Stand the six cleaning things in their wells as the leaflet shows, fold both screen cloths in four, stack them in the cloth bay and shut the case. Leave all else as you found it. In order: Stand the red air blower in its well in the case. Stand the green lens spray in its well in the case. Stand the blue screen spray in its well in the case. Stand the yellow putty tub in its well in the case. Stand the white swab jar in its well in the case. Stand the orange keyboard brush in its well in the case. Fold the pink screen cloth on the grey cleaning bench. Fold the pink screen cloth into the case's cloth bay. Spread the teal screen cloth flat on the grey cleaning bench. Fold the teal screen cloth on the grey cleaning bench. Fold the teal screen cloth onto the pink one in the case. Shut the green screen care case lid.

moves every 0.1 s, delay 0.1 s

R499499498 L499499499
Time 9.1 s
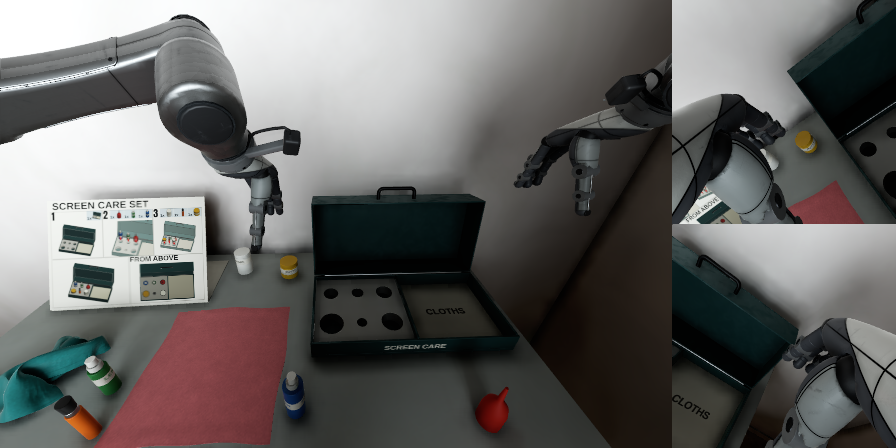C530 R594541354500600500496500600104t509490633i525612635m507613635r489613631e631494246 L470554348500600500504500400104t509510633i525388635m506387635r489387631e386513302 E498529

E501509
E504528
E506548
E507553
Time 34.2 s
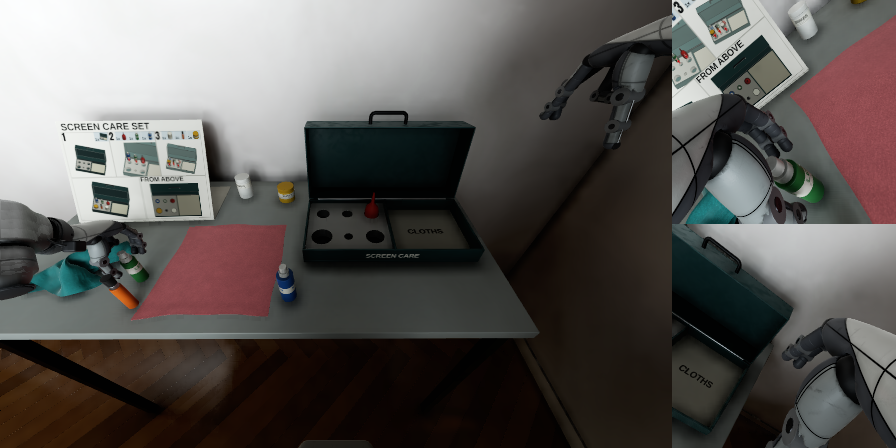C542 R597536353500600500499500600104t509490633i526612635m507613635r489543571e632489245 L377615344500600500501500400056t513485634i526414635m507413635r489457571e350525242 E500542

hold
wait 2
L501499499t500498500i500501500m500501500
Lt501495500i500505500m500505500
hold
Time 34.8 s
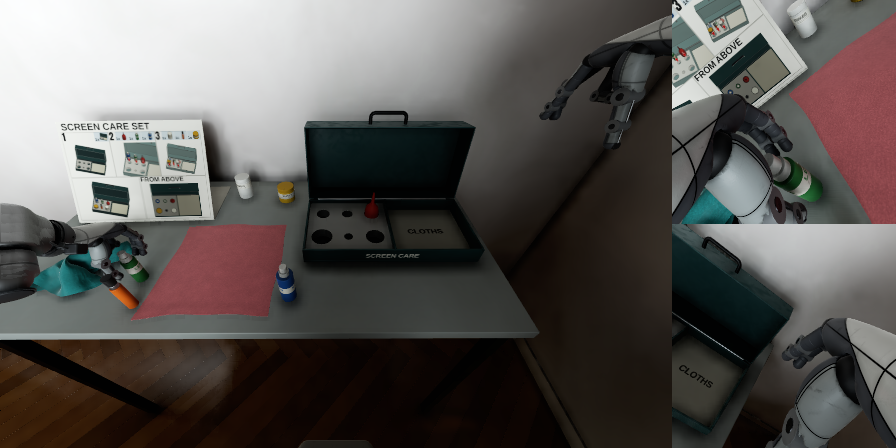C542 R597536353500600500499500600104t509490633i526612635m507613635r489543571e631489245 L377615344500600500501500400055t513485634i526414635m507413635r489457571e350525243 E500542

Lt501496500i500505500m500504500
Lt501497500i500504500m500504500
Lt500497500i500504500m500504500
Lt500497500i500504500m500504500
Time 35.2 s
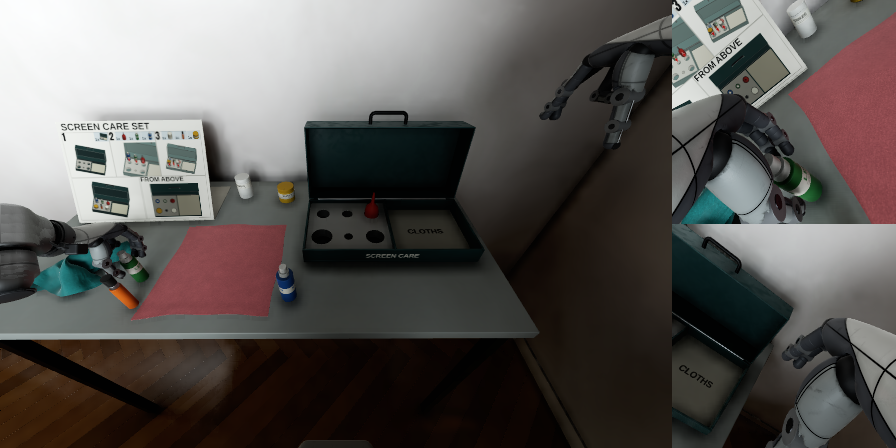C542 R597536353500600500499500600104t509490633i526612635m507613635r489543571e631489245 L377615344500600500501500400044t514480634i526420635m507419635r489457571e350525243 E500542

Lt500497500m500504500
Lt501497500i500503500m500504500
Lt501497500i500503500m500504500
Lt501497500i500503500m500504500
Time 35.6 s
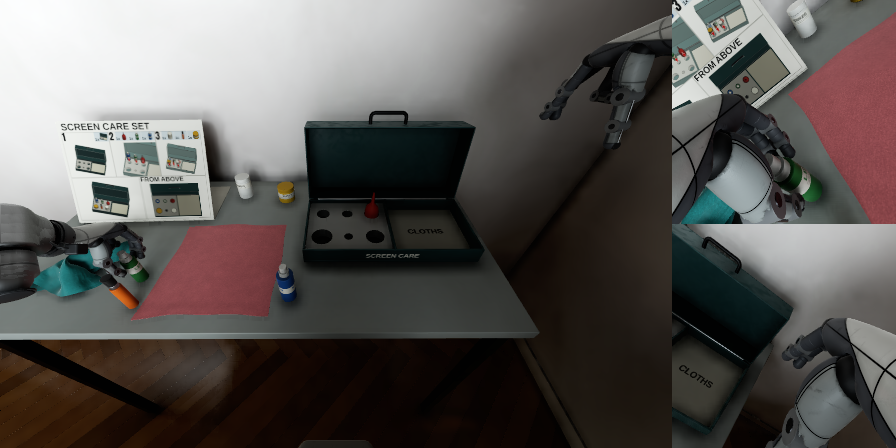C542 R597536353500600500499500600104t509490633i526612635m507613635r489543571e631489245 L377615343500600500501500400036t514476634i526424635m507424635r489457571e350525243 E500542

Lt500497500i500503500m500504500
Lt500497500i500503500m500504500
Lt500497500i500503500m500504500
Lt501497500i500503500m500504500
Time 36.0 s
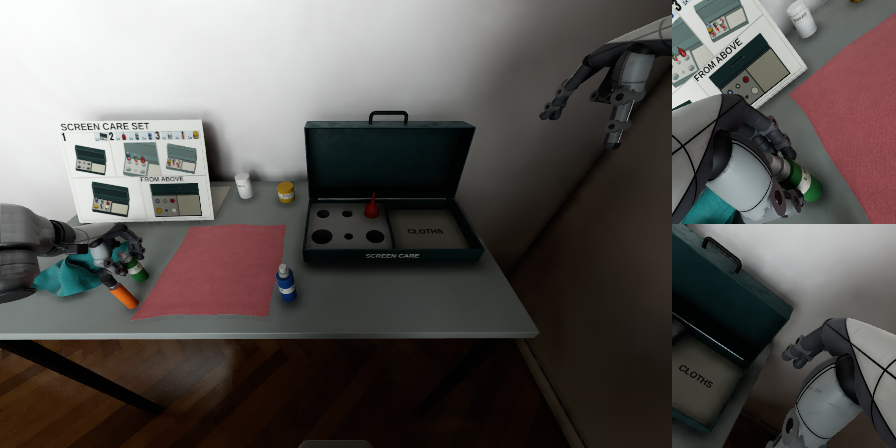C542 R597536353500600500499500600104t509490633i526612635m507613635r489543571e631489245 L377615343500600500501500400028t515473634i526428635m507429635r489457571e350525243 E500542

Lt500499500i500503500m500501500
Lt500501500i499503500m500499500
Lt500497499i499500500m500501499
Lt501491499i499501500m500504499r500500498
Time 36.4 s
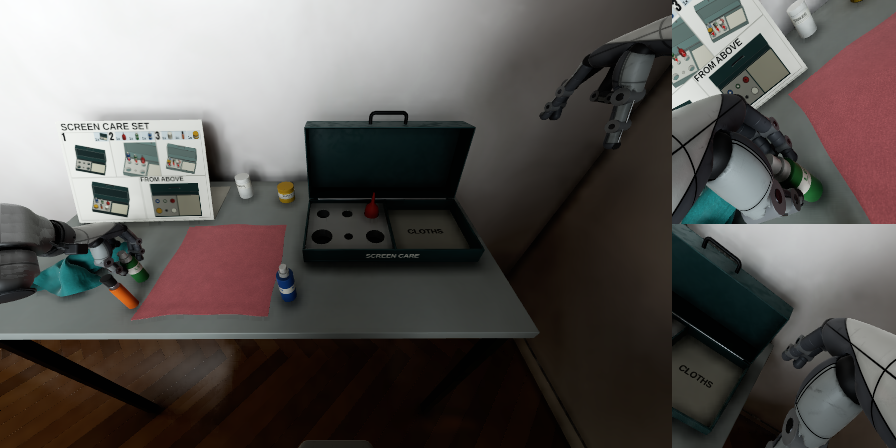C542 R597536353500600500499500600104t509490633i526612635m507613635r489543571e631489245 L377615344500600500501500400026t515473634i526431635m507431635r489457571e350525243 E500542

Lr500500497
Lt500491498i500504499m500505499r500500497
Lt500491498r500500497
Lt500490498i499506499m500507498r500500497
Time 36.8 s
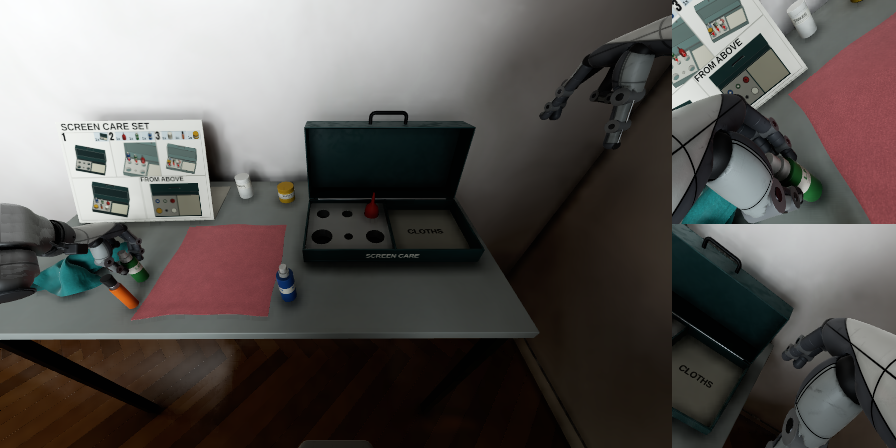C542 R597536353500600500499500600104t509490633i526612635m507613635r489543571e631489245 L377615344500600500501500400023t515470634i526430635m507431635r489456568e350525243 E500542

Lt500490498r500500497
Lt500489498r500499497
Lt501488497r500499497
Lt501488497i500505498r500499497
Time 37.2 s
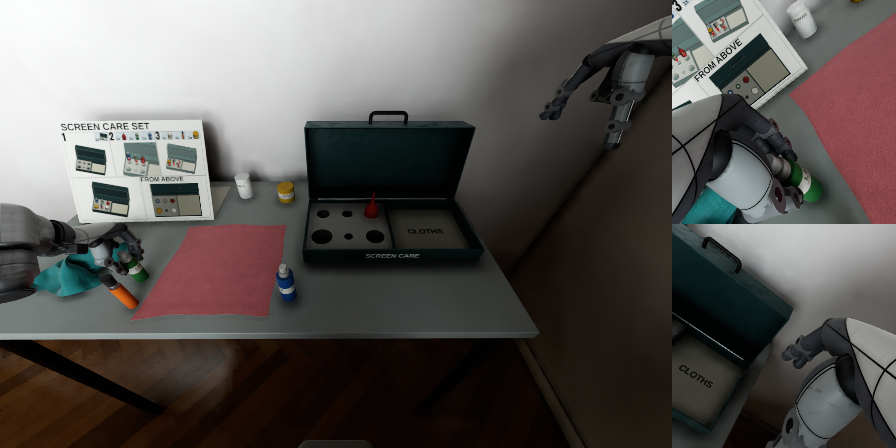C542 R597536353500600500499500600104t509490633i526612635m507613635r489543571e631489245 L377615344500600500501500400023t515471634i525431636m507432635r489456564e350525243 E500542

Lt501487497r500499497
Lt500487497m500507497
Lt500487497r500499499
Lt500487497r500499499
Lt501487497i499506499
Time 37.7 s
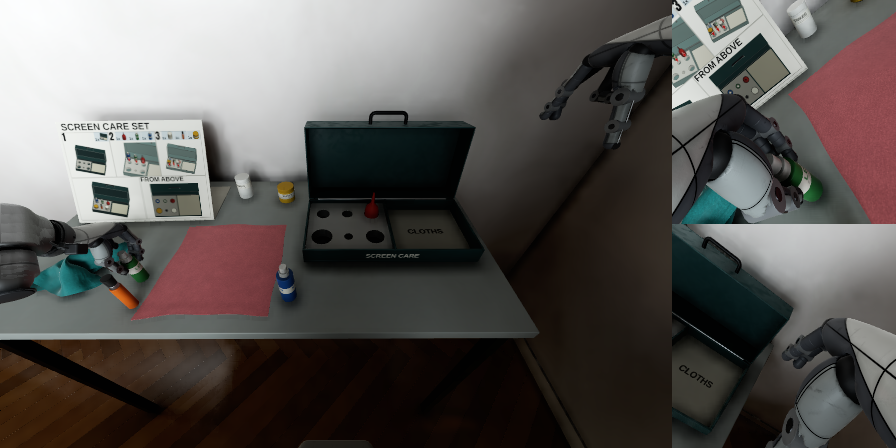C542 R597536353500600500499500600104t509490633i526612635m507613635r489543571e631489245 L377615344500600500501500400023t515471634i526431635m507432635r489454560e350525243 E500542

Lt501486496
Lt501486496
Lt501486496i499506498m499508497
Lt501486496
Lt501486496
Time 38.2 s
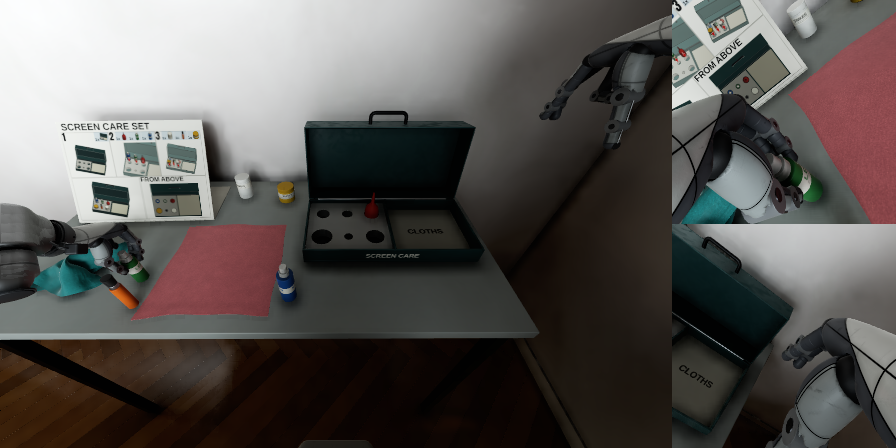C542 R597536353500600500499500600104t509490633i526612635m507613635r489543571e631489245 L377615344500600500501500400022t515470634i526431635m507432635r489454560e350525243 E500542

Lt501486496
Lt501486496
L501497499t501486496
L505488502t501486496
L512479505t500486496
L527478511t500486496
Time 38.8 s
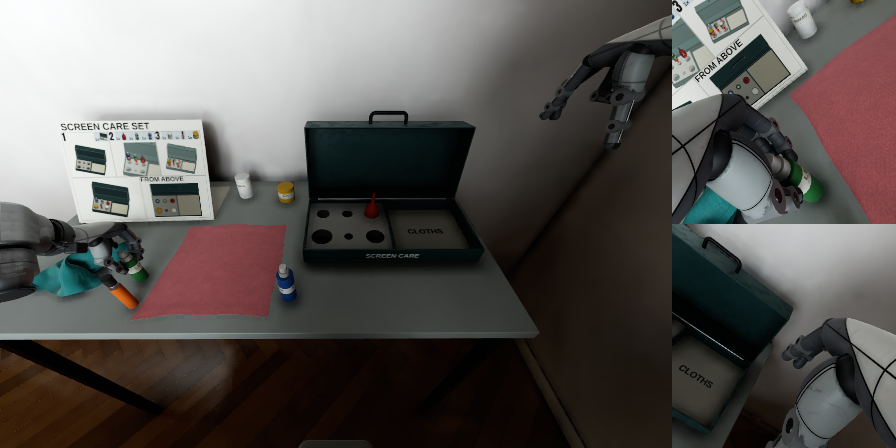C542 R597536353500600500499500600104t509490633i526612635m507613635r489543571e632489245 L377614344500600500501500400022t515470634i526431635m507432635r489454560e350525243 E500542

L541482518500499500500t500486497
L550487522t500486497e504502540
L551489523500499500500t500486497
L551490522t500485496
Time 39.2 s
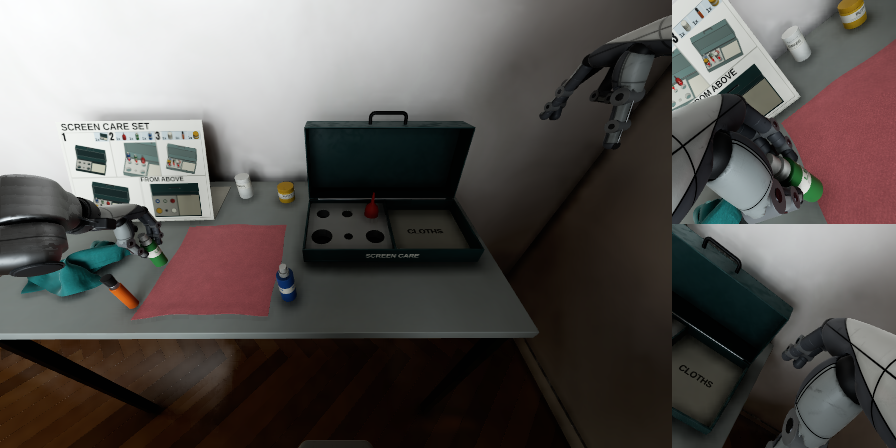C542 R597536353500600500499500600104t509490633i526612635m507613635r489543571e631489245 L392607351500600500503500400022t515471634i526431635m507433635r489454560e351526252 E500542

L551491521501499500500t500485496
L551490521t500485496
L551490522500499500500t500486496e519501550
L550491522500499500500t500486496e524498550
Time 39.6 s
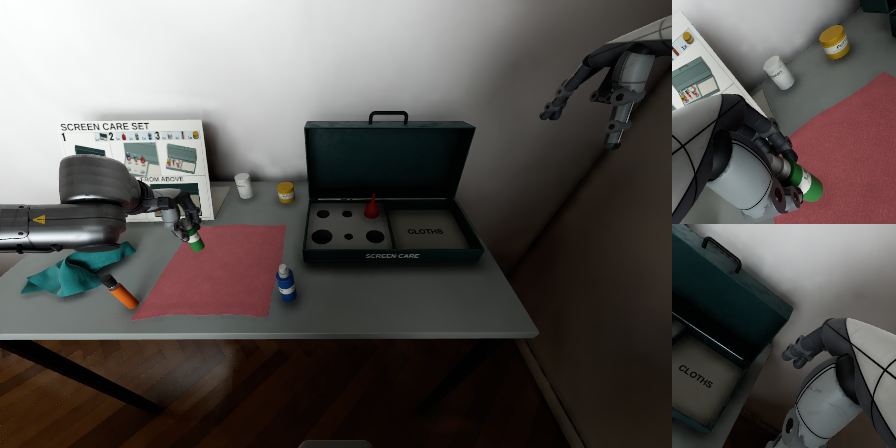C542 R597537353500600500499500600104t509490633i526612635m507613635r489543571e631489245 L413603360500600500504500400022t515470634i526431635m507433635r489454560e355527271 E500542

L550491522t500486496e527498549
L550491522t500486496e529499547
L551490522501499500500t500486496e532499546
L551491521t500486496e536499544
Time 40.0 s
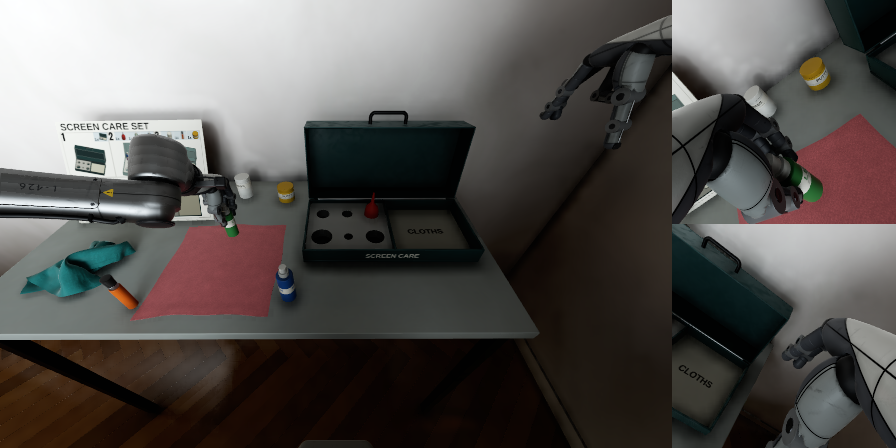C542 R597537353500600500499500600104t509490633i526612635m507613635r489543571e631489244 L433600370500600500505500400022t515470634i526431635m507433635r489454560e365526291 E500542

L551491520t500486496e538499541
L551493519t500486496e540501539
L551494518t500486497e541501536
L552497517t500486497e544501534
